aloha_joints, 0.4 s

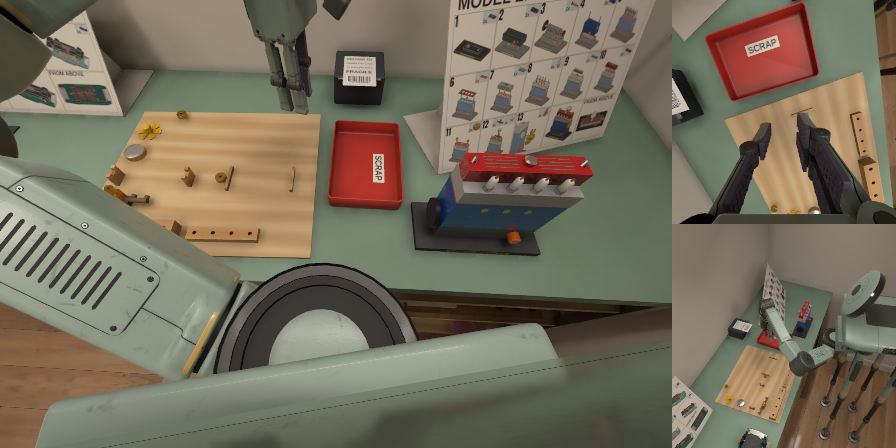R joints -63 116 64 109 54 102 63, 612 -7 180, -2 -4 -100, -87 49 0, 32. Torso joints 558. Base. Head -8 61. Camera 221 -9 449, 48 -7 -88, -15 -99 0
[-1.108, 2.019, 1.124, 1.904, 0.949, 1.780, 1.105, 0.27, 0.558, 0.000, 0.000, 0.000, -0.146, 1.068]

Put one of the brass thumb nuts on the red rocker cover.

[-1.174, 2.015, 1.253, 1.779, 1.038, 1.748, 0.631, 0.27, 0.557, 0.000, 0.000, 0.000, -0.146, 1.067]
